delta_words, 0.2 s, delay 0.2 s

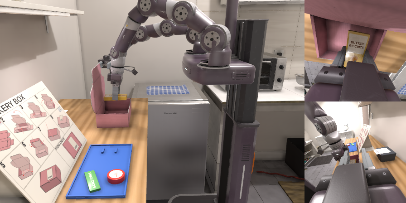R -269 229 1290, -1 -1 -100, -100 0 2, 39. L -193 364 1172, -12 99 -1, -2 1 100, 54. Base. Camera 1378, 0 32 95, 100 1 0

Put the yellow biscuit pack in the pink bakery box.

R right 0 tipaway 0 L left 2 down 2 away 29 tipaway 1 close 9 B500500500
